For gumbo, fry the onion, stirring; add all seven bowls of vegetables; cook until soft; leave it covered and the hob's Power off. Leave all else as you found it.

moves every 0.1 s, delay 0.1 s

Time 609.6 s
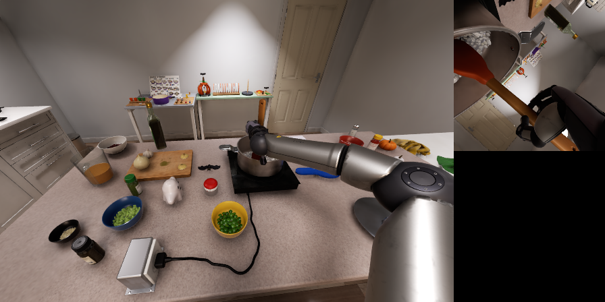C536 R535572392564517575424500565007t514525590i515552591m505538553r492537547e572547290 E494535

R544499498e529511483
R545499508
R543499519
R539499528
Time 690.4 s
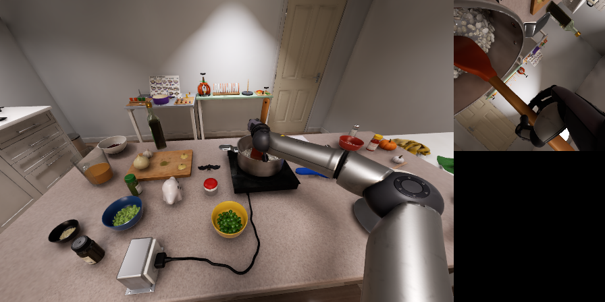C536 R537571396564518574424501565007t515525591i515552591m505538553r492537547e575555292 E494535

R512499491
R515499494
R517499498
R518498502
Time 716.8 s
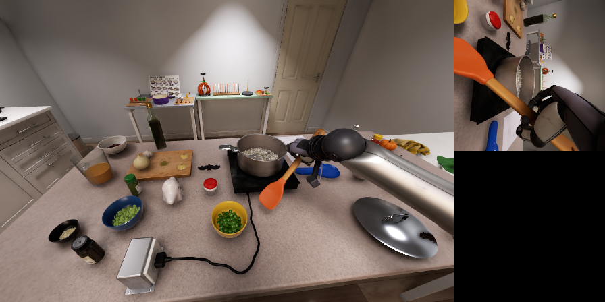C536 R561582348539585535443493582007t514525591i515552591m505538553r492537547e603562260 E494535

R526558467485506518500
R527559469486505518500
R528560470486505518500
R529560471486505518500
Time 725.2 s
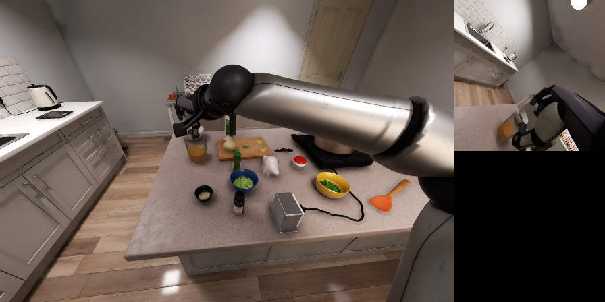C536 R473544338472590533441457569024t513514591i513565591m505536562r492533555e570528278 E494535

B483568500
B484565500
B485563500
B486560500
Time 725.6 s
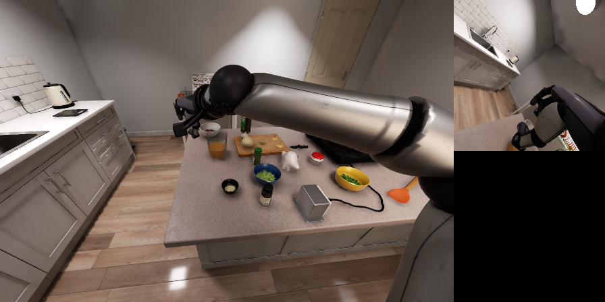C536 R473544338472590533441457569024t513514591i513565591m505536562r492533555e570528278 E494535

B486556500
B487551500
B488547500
B490542500
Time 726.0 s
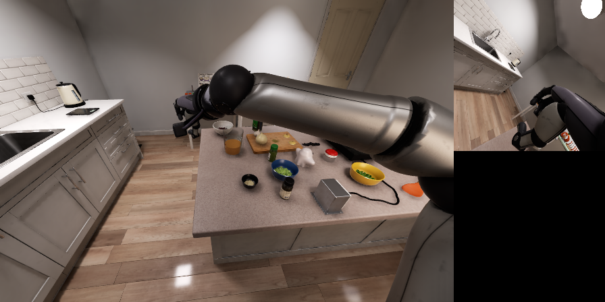C536 R473544338472590533441457569024t513514591i513565591m505536562r492533555e569528278 E494535

B491537500
B492532500
B493527500
B495521500
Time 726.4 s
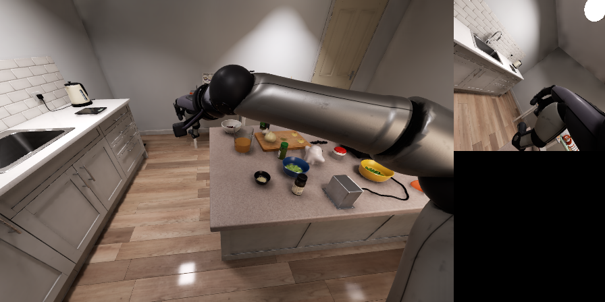C536 R473544338472590533441457569024t513514591i513565591m505536562r492533555e568528277 E494535

B497515500
B498509500
B499504499
B500504496
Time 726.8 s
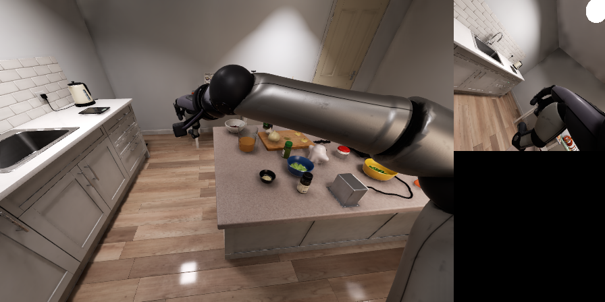C536 R473544338472590533441457569024t513514591i513565591m505536562r492533555e567528277 E494535

B500508490
B500513483
B500519476
B501525469
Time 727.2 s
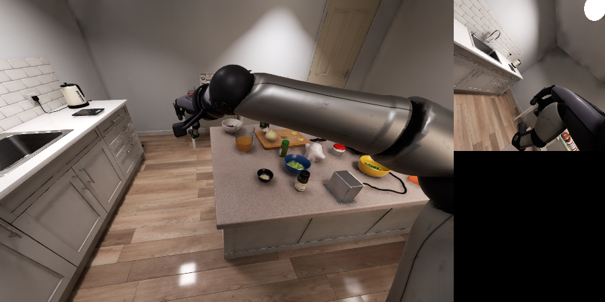C536 R473544338472590533441457569024t513514591i513565591m505536562r492533555e566528277 E494535

B501530462
B501535456
B502539450
B503543444
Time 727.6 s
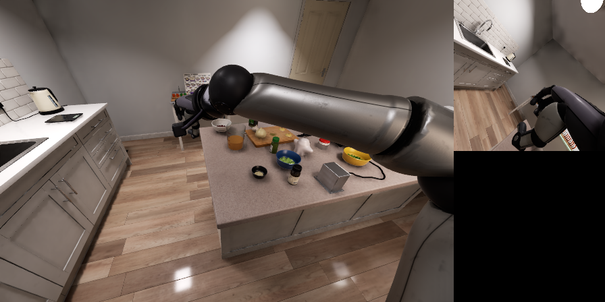C536 R473544338472590533441457569024t513514591i513565591m505536562r492533555e566528278 E494535

B503547439
B503552434
B503555429
B504558425
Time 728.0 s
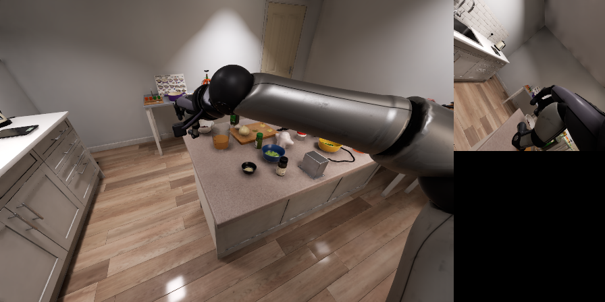C536 R473544338472590533441457569024t513514591i513565591m505536562r492533555e565528277 E494535

B504560422
B505563419
B505565417
B505567415
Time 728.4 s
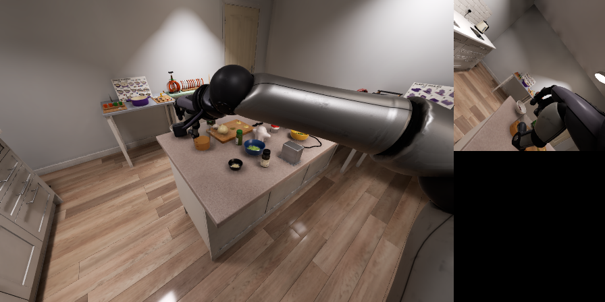C536 R473544338472590533441457569024t513514591i513565591m505536562r492533555e567528280 E494535

B505567414
B506568413
B506568412
B505568412
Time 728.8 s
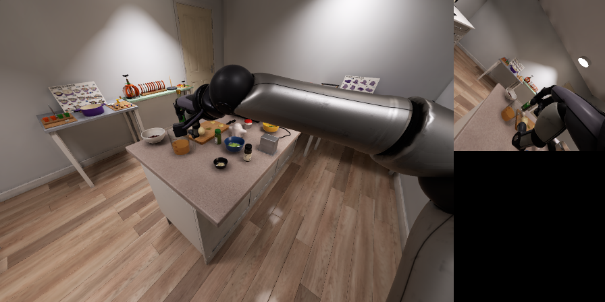C536 R473544338472590533441457569024t513514591i513565591m505536562r492533555e567528280 E494535

B505567414
B505566416
B505564418
B505562420
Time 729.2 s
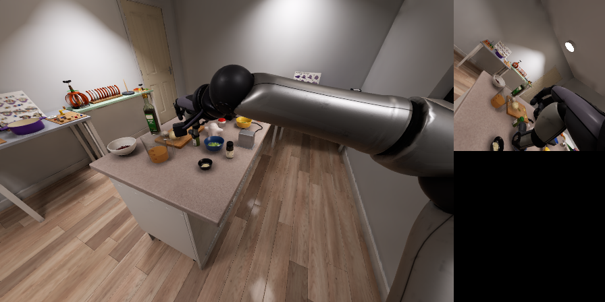C536 R473544338472590533441457569024t513514591i513565591m505536562r492533555e568528280 E494535

B505559423
B504556427
B503553432
B503550436
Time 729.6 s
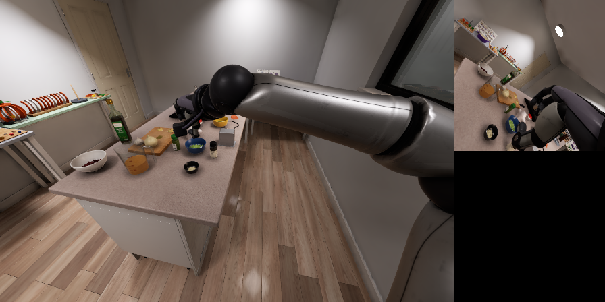C536 R473544338472590533441457569024t513514591i513565591m505536562r492533555e568528279 E494535

B502546441
B502541447
B502537453
B502532458
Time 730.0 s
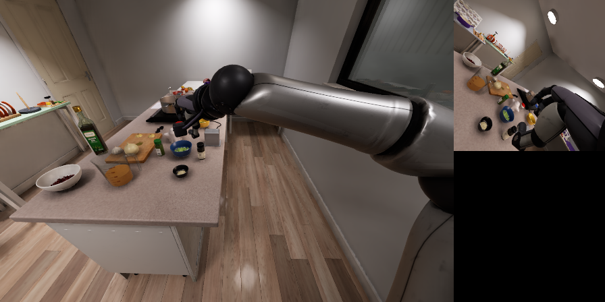C536 R473544338472590533441457569024t513514591i513565591m505536562r492533555e567528278 E494535

B501527465
B500522472
B500517478
B500511485
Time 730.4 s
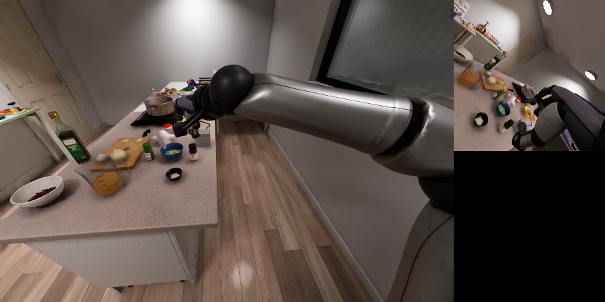C536 R473544338472590533441457569024t513514591i513565591m505536562r492533555e567528278 E494535

B500506493
B500503498
B500505500
B500511500
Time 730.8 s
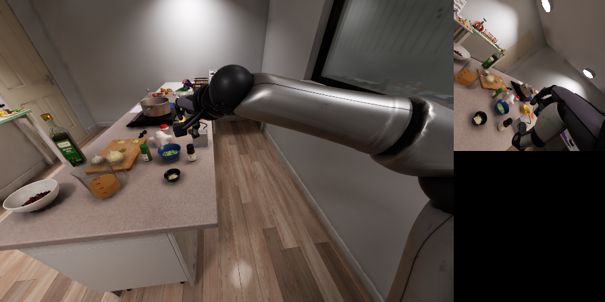C536 R473544338472590533441457569024t513514591i513565591m505536562r492533555e566528277 E494535

B500518500
B500524500
B500529500
B500535500
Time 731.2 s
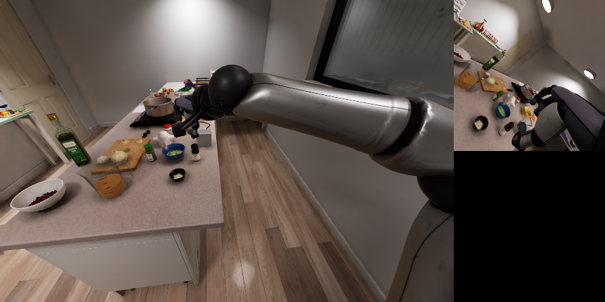C536 R472544338472590533441457569024t513514591i513565591m505536562r492533555e567528277 E494535

B500540500
B500545500
B500549500
B500554500
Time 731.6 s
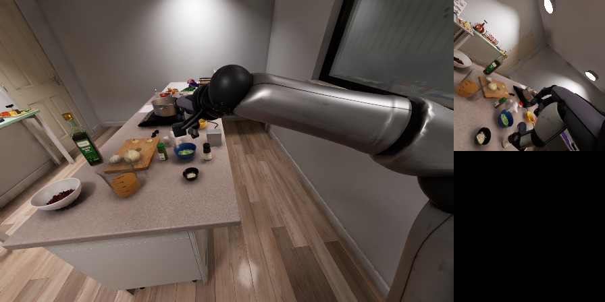C536 R473544338472590533441457569024t513514591i513565591m505536562r492533555e568528277 E494535

B500558500
B500561500
B500564500
B500568500
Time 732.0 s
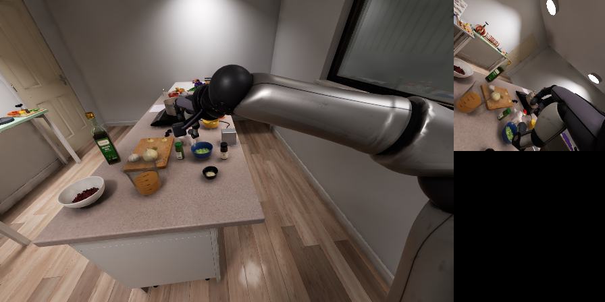C536 R473544338472590533441457569024t513514591i513565591m505536562r492533555e569528277 E494535

B500571500
B500573500
B500574499
B500575499
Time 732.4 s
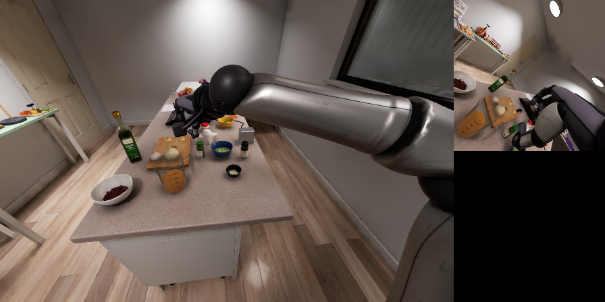C536 R473544338472590533441457569024t513514591i513565591m505536562r492533555e570528277 E494535

B500576500
B500577500
B500577500
B500576500
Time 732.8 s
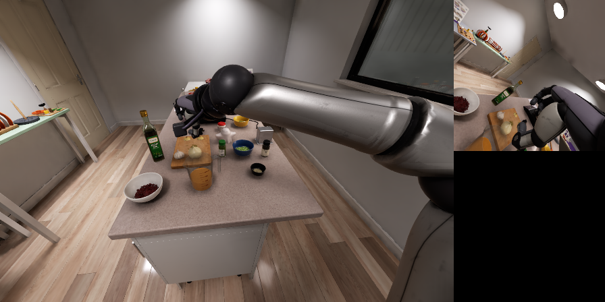C536 R473544338472590533441457569024t513514591i513565591m505536562r492533555e570528277 E494535

B500574500
B500573500
B500571500
B500569500
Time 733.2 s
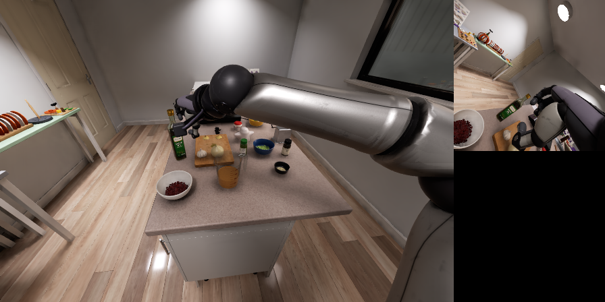C536 R473544338472590533441457569024t513514591i513565591m505536562r492533555e570528277 E494535

B500567500
B500564500
B500560500
B500555500
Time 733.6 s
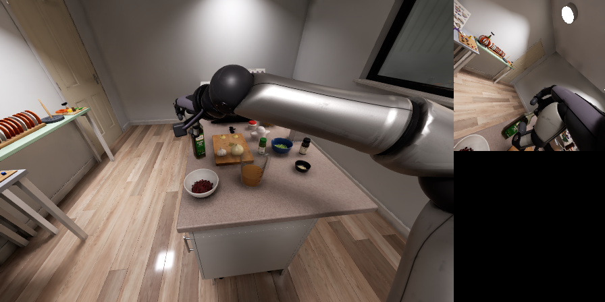C536 R473544338472590533441457569024t513514591i513565591m505536562r492533555e570528277 E494535

B500551499
B500546499
B500542500
B500537500
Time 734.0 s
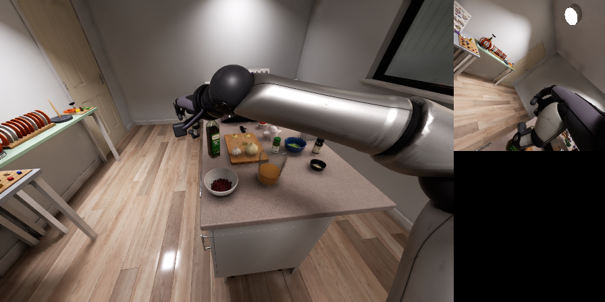C536 R473544338472590533441457569024t513514591i513565591m505536562r492533555e569528277 E494535

B500532500
B500526500
B500520500
B500514500
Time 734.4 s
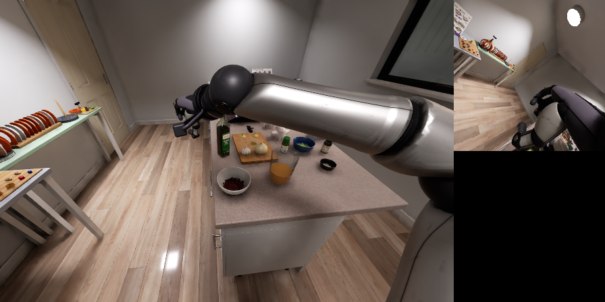C536 R473544338472590533441457569024t513514591i513565591m505536562r492533555e568528277 E494535

B500508500
B500504499
B500504496
B500508490
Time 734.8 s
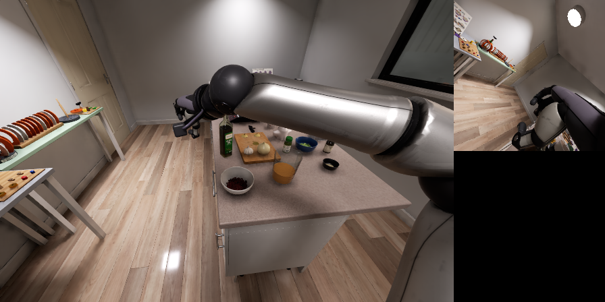C536 R473544338472590533441457569024t513514591i513565591m505536562r492533555e566528277 E494535

B500514482
B501520474
B501525468
B501530462
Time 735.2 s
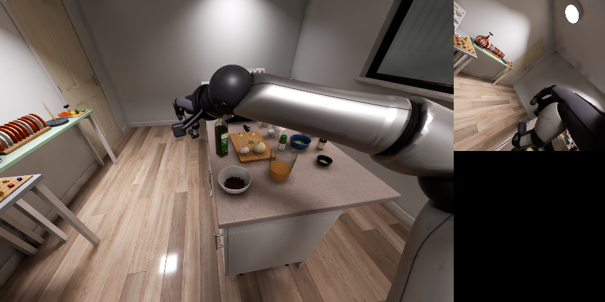C536 R473544338472590533441457569024t513514591i513565591m505536562r492533555e566528278 E494535

B501535455
B502540449
B502544443
B503548438
